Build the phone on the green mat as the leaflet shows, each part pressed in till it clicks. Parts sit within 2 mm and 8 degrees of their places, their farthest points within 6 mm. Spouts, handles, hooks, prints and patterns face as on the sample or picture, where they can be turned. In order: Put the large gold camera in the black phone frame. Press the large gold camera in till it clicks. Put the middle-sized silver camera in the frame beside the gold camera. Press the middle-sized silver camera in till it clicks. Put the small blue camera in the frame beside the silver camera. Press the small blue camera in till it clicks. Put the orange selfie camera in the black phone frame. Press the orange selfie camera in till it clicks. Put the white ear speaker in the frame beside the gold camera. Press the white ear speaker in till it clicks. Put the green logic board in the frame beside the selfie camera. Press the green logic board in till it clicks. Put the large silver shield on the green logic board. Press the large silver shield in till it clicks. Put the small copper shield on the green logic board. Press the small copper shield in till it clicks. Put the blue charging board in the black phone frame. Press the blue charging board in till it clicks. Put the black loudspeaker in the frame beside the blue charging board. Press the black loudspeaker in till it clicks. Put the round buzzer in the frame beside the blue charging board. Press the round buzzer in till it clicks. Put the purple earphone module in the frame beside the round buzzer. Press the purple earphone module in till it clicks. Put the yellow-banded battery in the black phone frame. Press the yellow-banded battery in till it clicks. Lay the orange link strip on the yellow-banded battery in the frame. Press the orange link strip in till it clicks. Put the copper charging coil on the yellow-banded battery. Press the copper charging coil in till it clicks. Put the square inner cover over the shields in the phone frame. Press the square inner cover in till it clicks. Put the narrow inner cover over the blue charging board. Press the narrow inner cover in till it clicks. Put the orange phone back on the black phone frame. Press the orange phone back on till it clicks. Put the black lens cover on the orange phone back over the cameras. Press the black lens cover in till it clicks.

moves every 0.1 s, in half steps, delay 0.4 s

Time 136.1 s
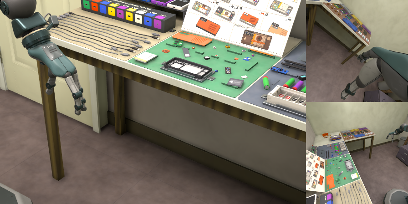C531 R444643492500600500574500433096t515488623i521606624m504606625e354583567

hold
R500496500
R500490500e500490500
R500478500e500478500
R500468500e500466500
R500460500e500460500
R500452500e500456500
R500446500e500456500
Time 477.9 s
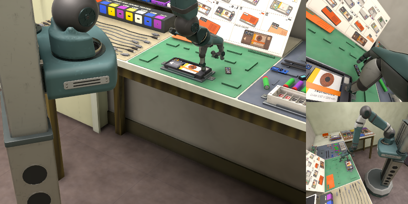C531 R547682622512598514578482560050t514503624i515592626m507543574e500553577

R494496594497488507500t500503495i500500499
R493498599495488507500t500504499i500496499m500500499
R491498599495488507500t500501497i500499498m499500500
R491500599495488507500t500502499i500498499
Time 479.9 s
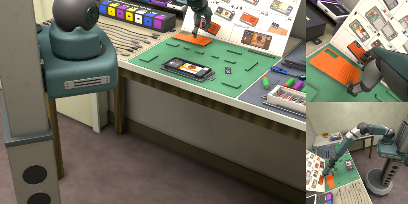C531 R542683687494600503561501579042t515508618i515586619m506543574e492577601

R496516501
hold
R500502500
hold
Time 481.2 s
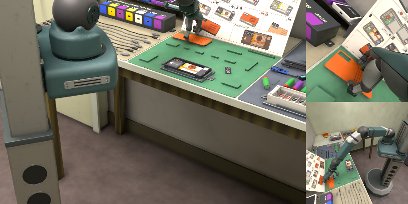C531 R535689692494600503558501582038t515511616i515583618m506543573e489583605

R496504501492478487500t500504499i500496499m500500497
R496504501491474483500m500500497
R496502501493474483500m500500497
R498498500496482489500t499503500m500501498
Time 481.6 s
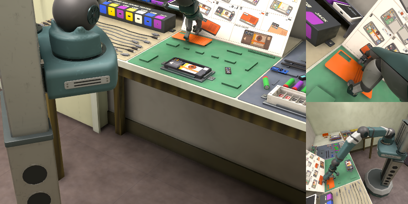C531 R535689692495600503557500582038t516510615i515583616m506543571e489583605

R498492500
R499480494
R498470490500500500500
R499476492
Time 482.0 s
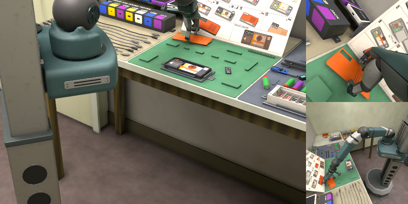C531 R535690692506600497542500591037t516511615i515583615m506544567e489583605

hold
Rt500498497i500503499m500499508
Rt500500499i500500499m500499507
Rt500497499i500502498m500500506
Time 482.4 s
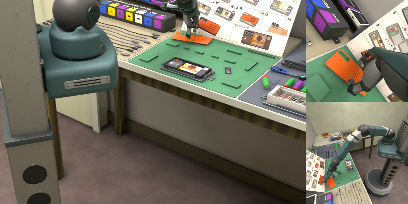C531 R534685691507600497540500591034t515513615i515580615m506544566e488579604

R509492494500502500500t500500499i500501500
R522484488500504500500t500503499i500497500m500501500
R535484482500506500500t500503500i500498501m500500499
R543492478500508500500t500499503i500501503m500499500
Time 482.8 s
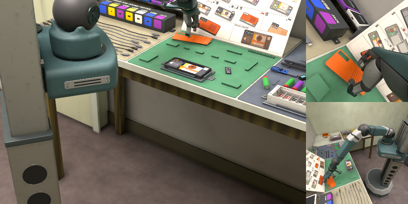C531 R534685691507600497540500591034t515513613i515581614m506543573e488578604

R534498484t500494505i500506505m500499501
Ri500506504m500500501
Rt500497502
Rt500498501
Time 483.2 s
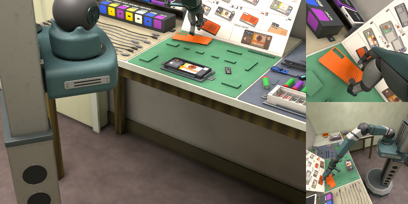C531 R539683688507600496543500590032t515514613i515579614m506544573e489577603

hold
R484504511500496500500
R458508529500492500500
R455518532500492500500
R469526521
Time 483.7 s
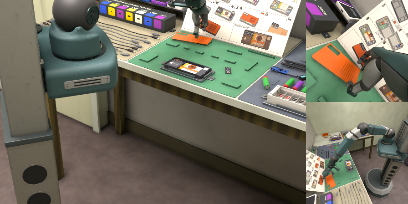C531 R542682687507600496545500589041t515508618i515586619m506544574e491577601

R485526509500498500500
R492520503
R496510503500500500500
hold
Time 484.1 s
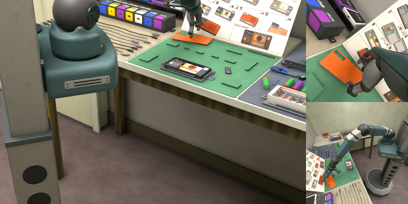C531 R536684691507600496541500591043t515507618i515586619m506544574e489579604

hold
R500504498t500501499i500498498
R500508498t500505495i500497497
R502508500t500505499i500496500m500500499
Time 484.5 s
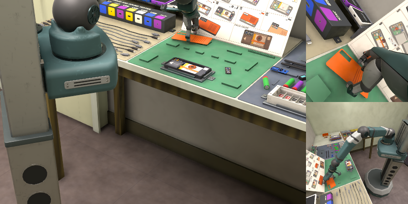C531 R534689692507600497540500592043t515507618i515586619m506544574e488582605

Rt500506499i500494500m500500497
Rt500505500i500494499
R500504498m500500497
Ri501496499m500500497
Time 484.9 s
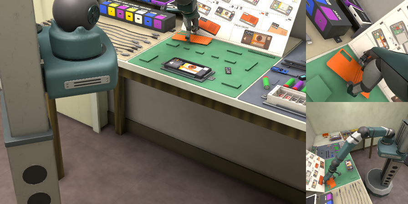C531 R534689692507600497540500592040t515509616i515585617m506544574e488583605

R500498498m500500497
R500492498
R499480494m500500497
R498470490
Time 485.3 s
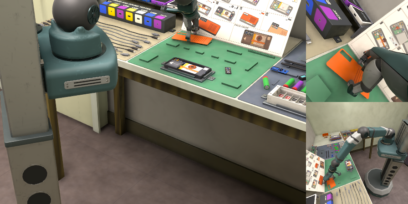C531 R535689693507600497540500592038t515511615i515583617m506544571e488583605

R501476492
Rm500501498
R500500500
hold
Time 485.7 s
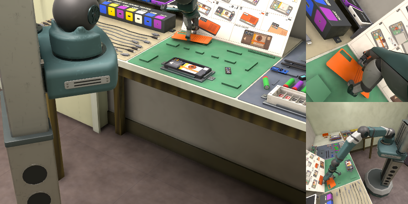C531 R534688692507600497540500592038t515511615i515583617m506544568e488581605

hold
hold
R497492470500502500500
R493486438500504500500
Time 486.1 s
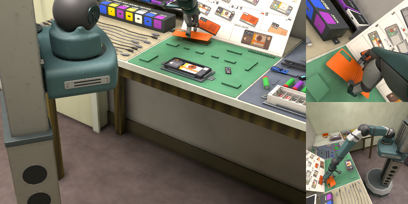C531 R534685691507600497540500591038t515511615i515583617m506545565e488578604

R491486410500506500500
R491494400500508500500
R490500394500508500500
R490502394498510500500
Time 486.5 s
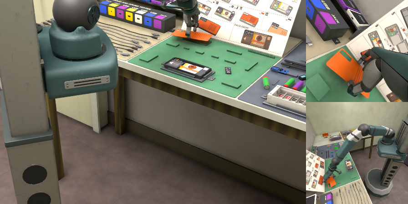C531 R534685689507600496541500591038t515511615i515583617m506545565e488576603

R490500394498510502500
R490500394498510500500
R490500394500510500500
R490502394498510500500
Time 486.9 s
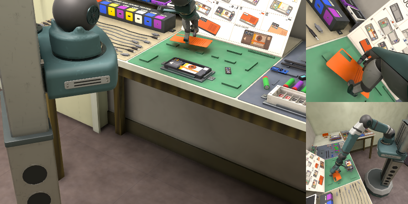C531 R532683670507600497545499589038t515511615i515583617m506545565e488562596

R490502394498512500500
R491502398498512500500
R494504418500510500500
R496508444500508500500
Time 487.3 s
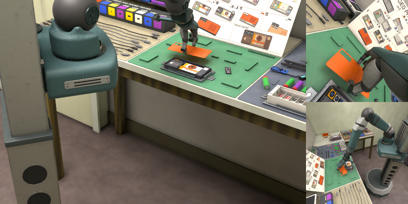C531 R529683648506600497552499586038t515511615i515583617m506545565e489553588

R499508472
hold
R502500498498500500500
hold
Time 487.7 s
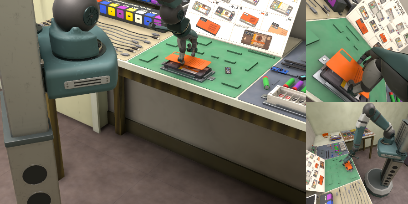C531 R526683628506600496558499581038t515511615i515583617m506545565e490548582

hold
R500504500500502502500
R500506500
R502508500
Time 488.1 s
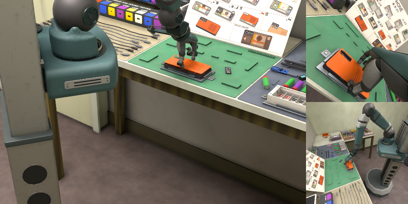C531 R526684624506600496560500580038t515511615i515583617m506545565e491548581

hold
R500502500
hold
hold
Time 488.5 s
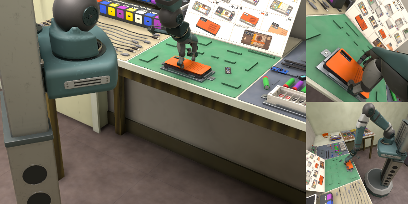C531 R526685624505600496560500580038t515511615i515583617m506545565e491548581

R500496500t500502500i500498500
R500492500t500499500i500501500
R500488500t500498503i500502503
R502484502502502500500
R508482509506504499500
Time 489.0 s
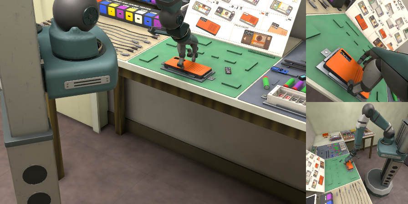C531 R526686624505600496560500580038t515511615i516583617m506545565e491549581

R515480516510506496500t500499503i500502504m500500502
R524484522517510495500t500497504i500503504m500499505
R528488524523514494500t500497503i500504504m500500506
R528490524525514494500t498495504i500504503m500500506
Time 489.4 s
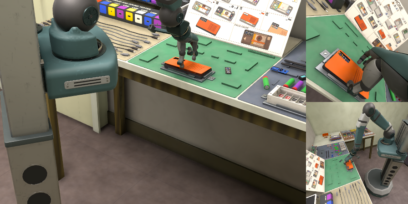C531 R526683624505600496561500579041t515509618i515585619m506545565e490547580

R526492520523512494500t499496503m500500504
R516496511513506496500t501497502m500499503
R507498503506502497500t502499500
R500500500t501499500
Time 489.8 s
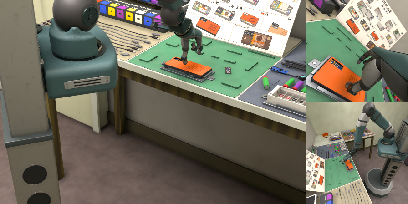C531 R531680629508599507566489574045t515506622i515589623m506544569e491547580

hold
hold
hold
R487500486
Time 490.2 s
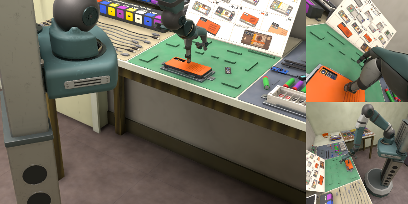C531 R535679632512598517569479569050t515502625i515591625m506543574e493549581

R473500470502502502500
R454500455
R444502445504502501500
R441510441504502501500
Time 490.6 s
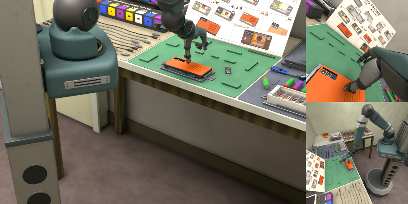C531 R534679632513598517569479569051t515501625i515591625m506543574e493549581

R448520446
R466528467
R484528487
R495524497
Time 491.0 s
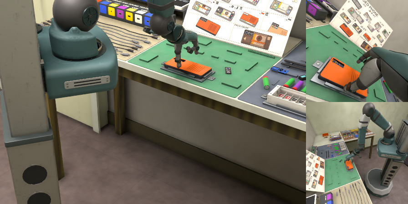C531 R524679622512597520570478567051t515501625i515591625m506543574e491547580

R500516498
R500510500
R500506500
hold
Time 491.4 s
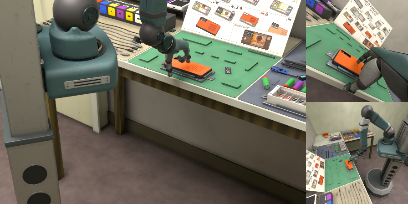C531 R518684616512597520571478567051t515501625i515591625m506543574e493551582

hold
hold
hold
R498502500
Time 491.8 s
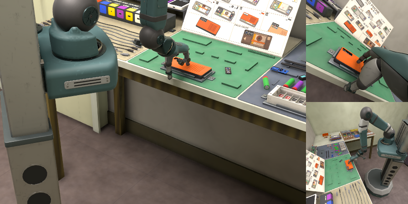C531 R518686616512597520571478567051t515501625i515591625m506543574e494553584

hold
R496500501
R498494500
R500486502500500500500
R510470510
R522456525
R547466547498498498500
R568484565496498499500
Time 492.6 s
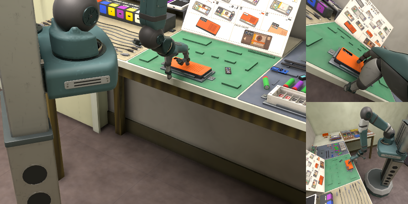C531 R518686616512597520571478567051t515501625i515592625m506543574e494553584

R568496565494498499500
R554498554496498499500
R531498529
hold
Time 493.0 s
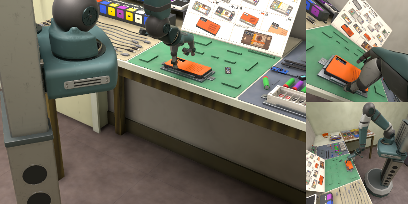C531 R524679623512597520570478568051t515501625i515591625m506543574e491547580

hold
hold
hold
R500506500
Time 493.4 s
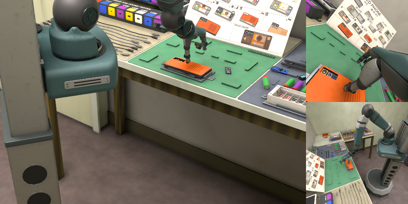C531 R534679632512598517569479569051t515501625i515591625m506543574e492549581

R500514500
R500518500
R500516500
R500516498
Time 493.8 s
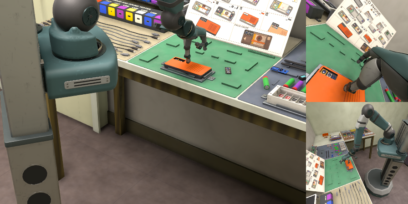C531 R534679632512598517569479569051t515501625i515591625m506543574e493549581

R500522498
R500528500
R500532500
R500532498t501500500
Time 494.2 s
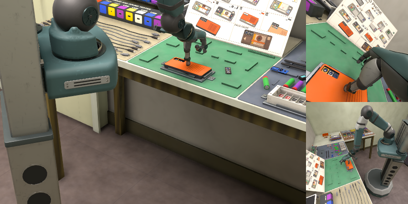C531 R534681632512598517569479569051t515501625i515591625m506543574e494551583

hold
Rt502500500
hold
R502526498t503499501
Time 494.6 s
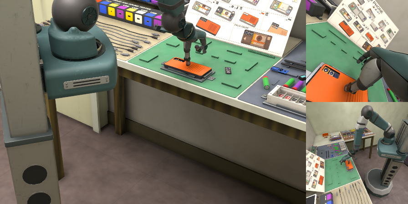C531 R534682632511598516570481569050t514502624i515591625m506543574e494552583

R502508498
R504490497505502495500t503500500i500496497
R515482491510510500500t503507493i500488484
R524480484515520506500t501512484i501488483
R527490481516524509500t499510484i501491487
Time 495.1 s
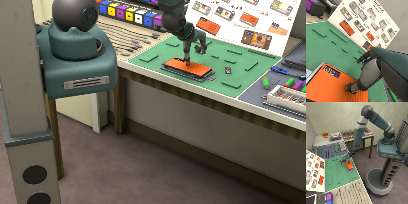C531 R534682632510598515570482570049t514503624i515591625m506543574e494551583

R525498481516526511500t500509489i501491496
R525502481516526513500t501511495i501490499
R525500481516526513500i501495499
R527500481516526513500t500507500i500497500
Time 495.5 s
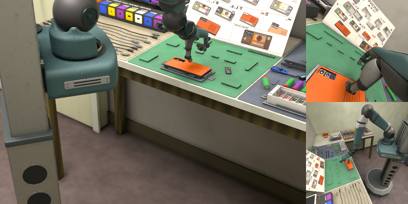C531 R536679631509598520575480564035t517511618i516579612m506543574e494550580

R527500481518526513500t500500499i501496498m500500499
R527502481518526513500t500498500i500497500m500501500
R527502479516526513500t500501500
R525502480516526513500t500503500m500500501
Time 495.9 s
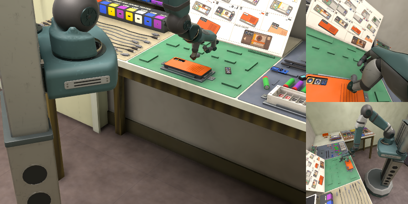C531 R541679628505595530587481546018t517524606i517569608m506543574e497551578

R527502479518526513500t500503499i500496499m500499500
R531502479518526511500t501508497i502491496m500500497
R534504476518526511500t500501500i500498500m499500500
R538512473518526511500t500499501i499504502m500500501
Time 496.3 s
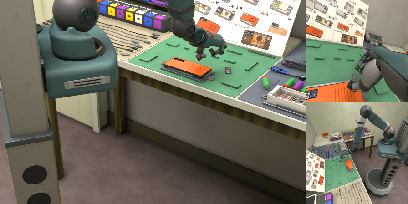C531 R546679624502591541595485527015t517525606i517566607m506544574e500552576

R538524471516526511500m500500502
R532542474514522510500
R525552481511516506500i500501500
R512538490
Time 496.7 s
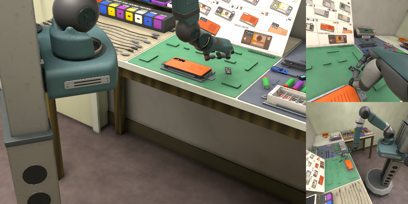C531 R552679620503585552599492507006t517531605i519560605m506543572e503554574

R505516495
R501502496500500500500
hold
hold
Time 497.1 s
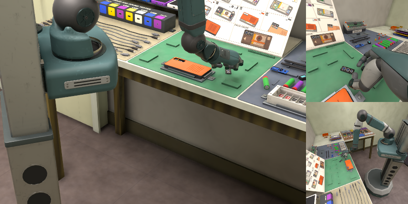C531 R559687616507579560600499491012t517528606i517566608m506543574e510561574

hold
R509500527500496500500
R515504552500492500500
R513514551
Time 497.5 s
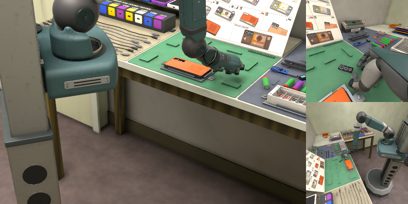C531 R559689615507579561599499489012t517528606i517566608m506543574e511563574

R507520531500496500500
R502520514
R501514504
hold
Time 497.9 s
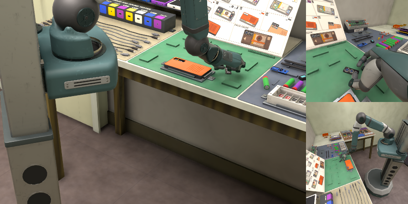C531 R561689622505579561600499493012t517528606i517566608m506543574e510564576

hold
hold
Rt500505500i500495500
hold
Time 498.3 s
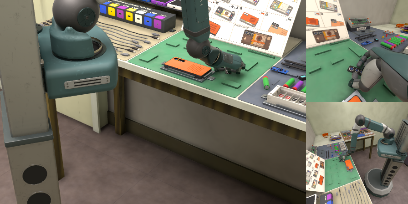C531 R562693625504579561600499494012t517528606i517566608m506543574e511569578

R500500500i501495500
Rt501500500i500499500
Rt500500499i500497498m500500499
Rt500501498i500496497m500500497
Ri501497498
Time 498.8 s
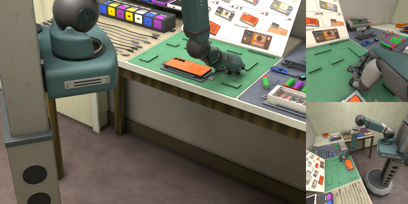C531 R562693625504579561600499494007t517531606i518563608m506543574e511569578

Rt500503499i500496499m500500497
Rm500500497
Ri501496499m500500497
Rm500500497
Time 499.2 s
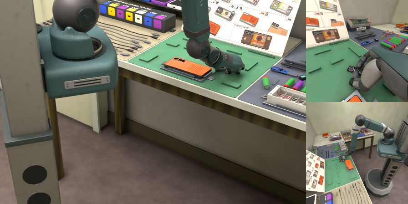C531 R562693625504579561600499494007t517530606i518562608m506543573e511569578

R500500500494496499500
R502500502482486499500m500500497
R503500504471480499500m500501498
R500500502469476499500t500502499
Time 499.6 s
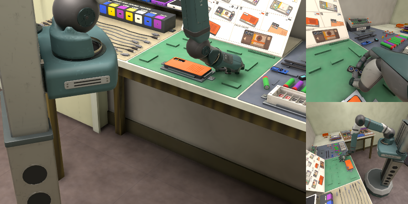C531 R562693625504579561600499494007t518531607i518562608m506544569e511569578

R500500502471474497500
R500500502473474495500m500500501
R500500502475474494500i500497499
R500500502475472494500
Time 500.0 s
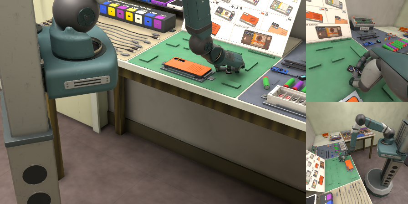C531 R562693625500585552600498502007t518531607i518562608m506544566e511567578

R500500502476472492500
R501500504478470492500
R501500504478470490500
R500502502480470489500
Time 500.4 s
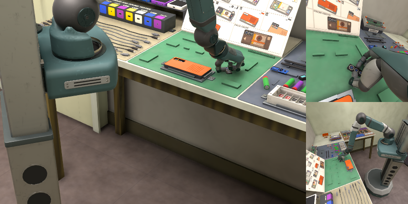C531 R562693624495594533598498521007t519531607i518562608m506544566e509564577

R500502502480470489500
R498502502482470487500t499502498m500500501
R498498502486476490500
R498492502493488495500
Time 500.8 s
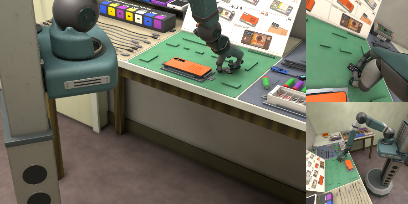C531 R562693624496599516591497542007t518531607i518562608m506544566e508564578

R496484501
R492474499
R492476499
R494486501
